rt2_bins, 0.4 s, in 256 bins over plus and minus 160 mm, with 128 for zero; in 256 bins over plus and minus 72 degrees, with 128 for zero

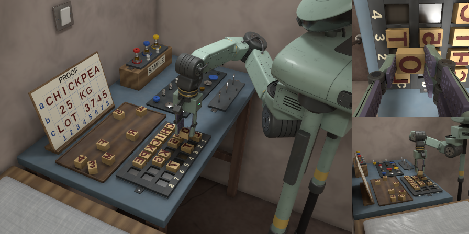R 502 138 83, 1 0 -100, 97 24 1, 35. Base. Camera -145 913 852, 54 -61 -58, -74 -68 2

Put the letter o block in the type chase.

0 120 117 109 128 128 130 194 128 128 128
